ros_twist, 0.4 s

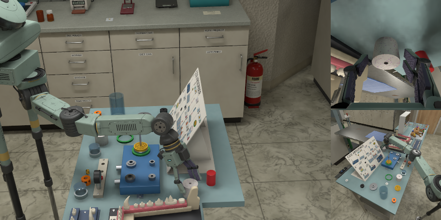R 979 -279 49, 42 -17 -89, 37 93 0, 75. Base. Camera 1231 -1505 1090, -23 83 -50, 97 24 -3

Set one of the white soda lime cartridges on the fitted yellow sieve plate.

twist: {linear: {x: -0.001, y: 0.001, z: 0.000}, angular: {x: 0.00, y: 0.00, z: 0.00}}
gripper: {position: 0.050}
cmd_vel: {linear: {x: 0.000, y: 0.000}, angular: {z: 0.000}}
